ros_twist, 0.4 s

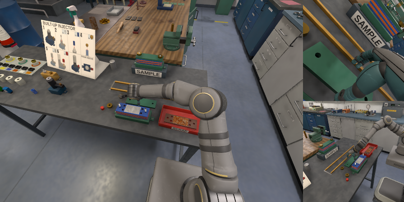R 476 350 34, 0 0 -100, 100 1 0, 69, tips 13 -2 105, 18 80 106, 3 80 105. Base. Head 13 52. Camera 13 177 647, 60 14 -79, 23 -97 0

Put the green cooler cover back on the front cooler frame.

twist: {linear: {x: 0.000, y: 0.000, z: -0.022}, angular: {x: 0.00, y: 0.00, z: 0.00}}
gripper: {position: 0.070}
thumb: {thumb_x: 0.000, thumb_y: 0.000, thumb_z: 0.000}
index: {index_x: 0.000, index_y: 0.000, index_z: 0.000}
middle: {middle_x: 0.000, middle_y: 0.000, middle_z: 0.000}
cmd_vel: {linear: {x: 0.000, y: 0.000}, angular: {z: 0.000}}
head: {pan: 0.00, tilt: 0.00}
